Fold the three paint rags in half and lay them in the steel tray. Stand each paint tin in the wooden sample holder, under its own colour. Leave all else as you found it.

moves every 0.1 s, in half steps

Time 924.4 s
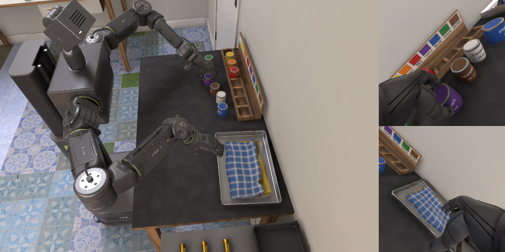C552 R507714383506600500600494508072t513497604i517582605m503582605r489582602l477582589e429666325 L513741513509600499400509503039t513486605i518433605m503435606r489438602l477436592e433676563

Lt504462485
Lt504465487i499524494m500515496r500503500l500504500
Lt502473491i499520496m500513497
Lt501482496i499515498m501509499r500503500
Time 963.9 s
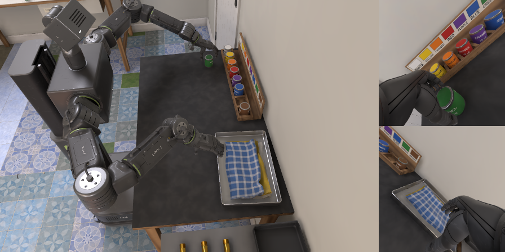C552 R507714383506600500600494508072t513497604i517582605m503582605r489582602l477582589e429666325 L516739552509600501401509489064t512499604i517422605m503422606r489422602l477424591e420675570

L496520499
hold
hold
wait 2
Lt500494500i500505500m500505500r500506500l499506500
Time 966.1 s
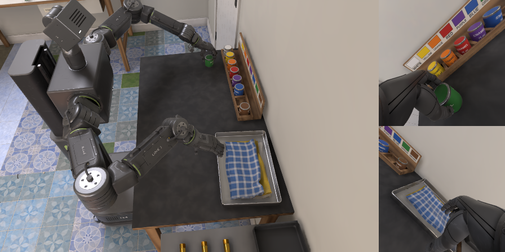C552 R507713383506600500600494508072t513497604i517582605m503582605r489582602l477582589e429666325 L516742551509600500401509489039t513485604i518432605m503435605r489441602l477439592e420676570

L498454499t501482496i499513498m500507498
L501436496t502477495i499515498
L503418487t502476494m500507498
L509412476m500508499e507470495
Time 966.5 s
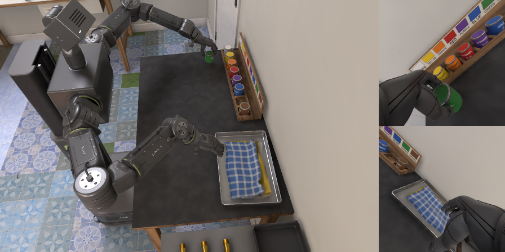C552 R507713383506600500600494508072t513497604i517582605m503582605r489582602l477582589e429666325 L516733551509600500401509489039t513485604i518433606m503435605r489441602l477439592e419674571

L518424453500504500500i499515497e527468486
L528444430500506500500
L535464415500508500500t502479495
L539474408501508498500t502480495i500513498m501507498
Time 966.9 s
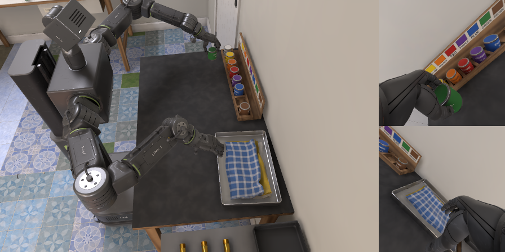C552 R507713383506600500600494508072t513497604i517582605m503582605r489582602l477582589e429666325 L520723542508600500401508491038t513485604i517433605m503436606r489441602l477439592e424669568

L540480406501508498500t501482496i500512498m501506498
L539484405500508500500t501483497i500511499
L539490405500508500500t501484497m501505499e565484452
L540492404498510499500
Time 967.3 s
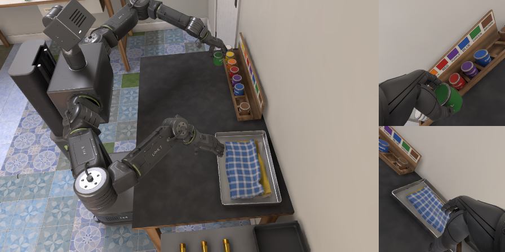C552 R507714383506600500600494508072t513497604i517582605m503582605r489582602l477582589e429666325 L526720528509600500400509495039t513486605i518433606m503436605r489441602l477439592e434667562

L540494404498510499500t501483497
L540494404498510499500
L540496404501510498500t501482496i499512498m500506498
L542498405501508498500e559496434
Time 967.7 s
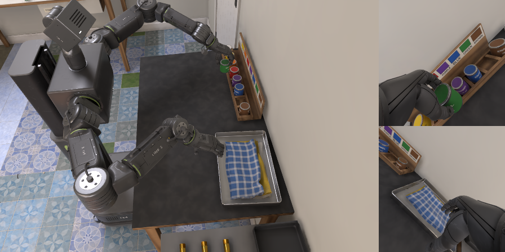C552 R507714383506600500600494508072t513497604i517582605m503582605r489582602l477582589e429666325 L534720511509600500400509501039t513486605i518433606m504435606r489441602l477439592e444666553

L540500404501508498500e561500428
L540500404500510500500t501480496i499513498e555498426
L539502405498510499500t501479495m501506499
L539502405498510499500t501478495i499514498
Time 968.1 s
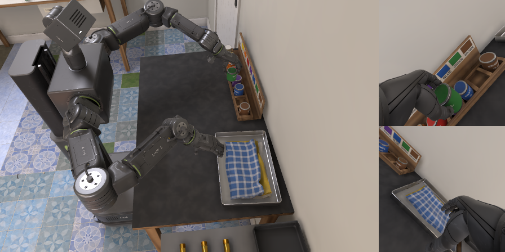C552 R507714383506600500600494508072t513497604i517582605m503582605r489582602l477582589e429666325 L541720495508600500401508506039t513486604i517433606m503436605r489441602l477439592e453666541

L540504406500508497500
L539508408501508498500
L534524417501506498500
L527538432t502480496i500513498
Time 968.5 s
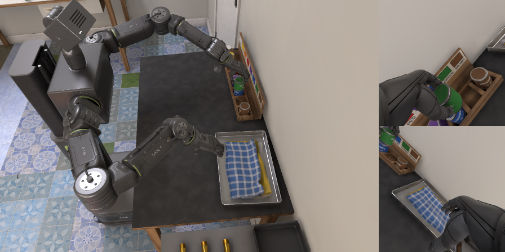C552 R507714383506600500600494508072t513497604i517582605m503582605r489582602l477582589e429666325 L548722480509600500401509511039t512486604i517433606m504435605r489441602l477439592e461668528

L518550453498502499500e521528445
L510554472e517530460
L504546485
L501534493
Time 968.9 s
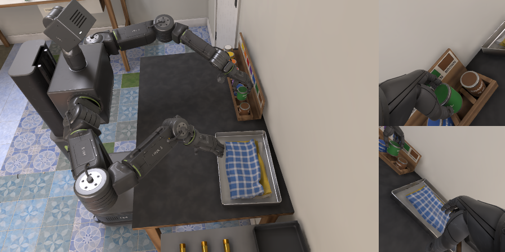C552 R507714383506600500600494508072t513497604i517582605m503582605r489582602l477582589e429666325 L551730474509600499401509512039t512486605i518433606m504435605r489441602l477439592e463673521

L498520499
Lt503481496
hold
hold
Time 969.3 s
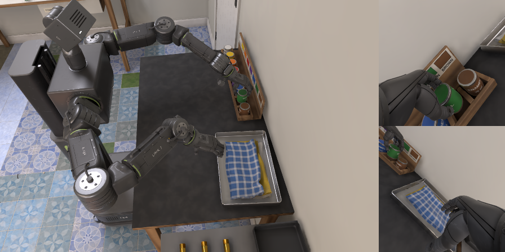C552 R507714383506600500600494508072t513497604i517582605m503582605r489582602l477582589e429666325 L551733473509600499401509512039t513486605i518433606m504435605r489441602l477439592e464675521

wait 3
L497498503
hold
hold
L496500505
L496506505
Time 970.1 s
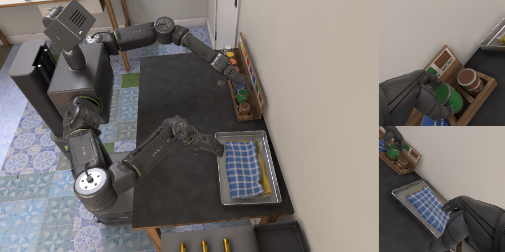C552 R507714383506600500600494508072t513497604i517582605m503582605r489582602l477582589e429666325 L551733474509600499401509512039t514486605i518433606m504435605r489441602l477439592e464675521

L496510505
L496512505
L496512505
L497512503
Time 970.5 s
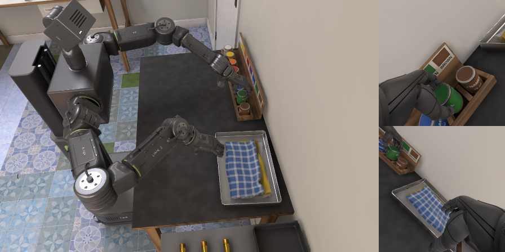C552 R507714383506600500600494508072t513497604i517582605m503582605r489582602l477582589e429666325 L551735474509600499401509512039t514486605i518433606m504435605r489441602l477439592e464676521

L497512503
L497512500
L497512500
L497512500
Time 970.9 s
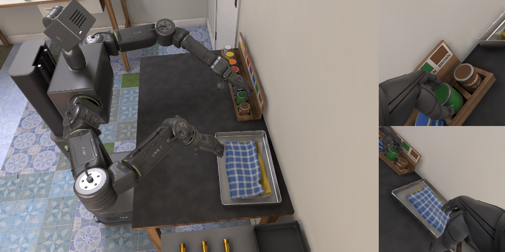C552 R507714383506600500600494508072t513497604i517582605m503582605r489582602l477582589e429666325 L551738474509600499401509512039t514486605i518433606m504435605r489441602l477439592e464677521

L497510503
L497508503
L496506502
L497504500
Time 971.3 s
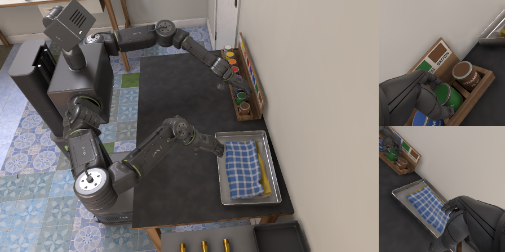C552 R507714383506600500600494508072t513497604i517582605m503582605r489582602l477582589e429666325 L551739474509600499401509512039t514486605i518433606m504435605r489441602l477439592e464678521

L497502500
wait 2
Lt500490498i499506499m500503499
Lt500501500i500501500m500501500
Li500499500m500499500r500499500l500499500
Lt500502500i500499500m500498500r500498500l500498500
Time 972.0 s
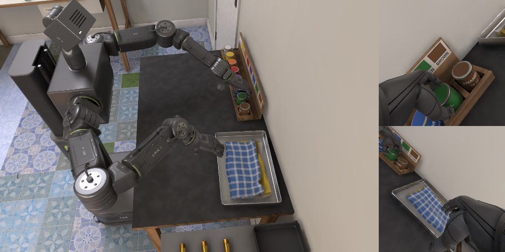C552 R507714383506600500600494508072t513497604i517582605m503582605r489582602l477582589e429666325 L551740474509600499401509512042t513488605i518432606m504435606r489441602l477439592e464678520

L496500502t500501500i500498500m500497500r500497500l500497500
Lt500502500i500497500m500497500r500496500l500496500
Lt500508500i500492500m500493500r500487500l500488500
Lt500511500i500490500m500490500r500485500l500485499
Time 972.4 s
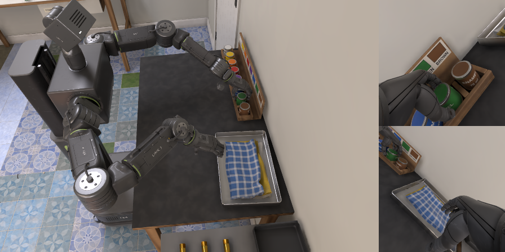C552 R507714383506600500600494508072t513497604i517582605m503582605r489582602l477582589e429666325 L551740474509600499401509512053t513492605i518426606m504429606r489431602l477429592e464679520

Lt499509500i500494500r500487500
hold
hold
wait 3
L499486502t500506500i499494500m500493500r500493500l500494497
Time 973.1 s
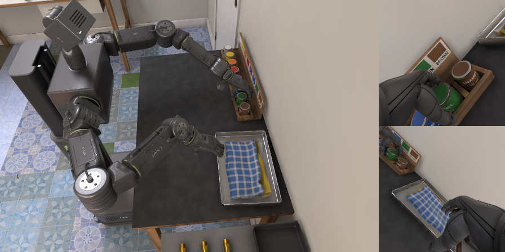C552 R507714383506600500600494508072t513497604i517582605m503582605r489582602l477582589e429666325 L551740474509600499401509512065t512499605i518422606m504422606r489422602l477421590e464679520

L496472502t500509500i499493500m500490500r500490500l500492496
L492450501t500508499i500493499
L485434503
L471422507500498500500e489448527
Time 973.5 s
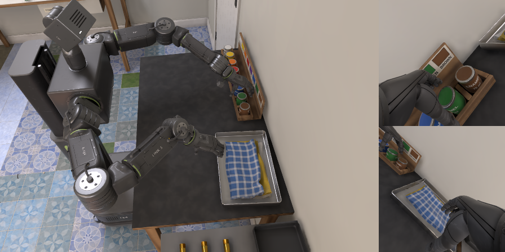C552 R507714383506600500600494508072t513497604i517582605m503582605r489582602l477582589e429666325 L550735474509600499401509512081t512508604i518415605m503413606r489412602l477414587e463675522

L456416513502494501500
L437420521500492503500i500497499
L423428531500488503500
L414438539500488503500
